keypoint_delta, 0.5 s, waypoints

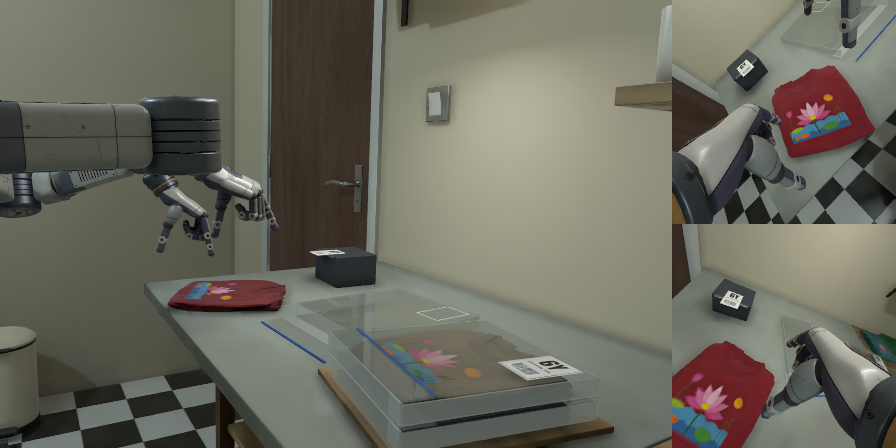R -174 154 1053, 7 97 22, 98 -11 19, 72, tips 15 -12 123, 15 105 124, 6 44 74, -10 40 66, -21 39 60. L -327 221 1181, -6 99 -16, -98 -9 -19, 65, tips 15 7 124, 15 -101 125, 6 -44 74, -10 -40 66, -22 -39 60. Base. Camera 1118, 0 13 99, 100 -3 0

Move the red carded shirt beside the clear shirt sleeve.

R435540454461489487473519475t501500500i501500500m500500500r500500500l500500500 L546516554521508507514495500t500500500i501501500m500500500r500501500l501501500 B500499500
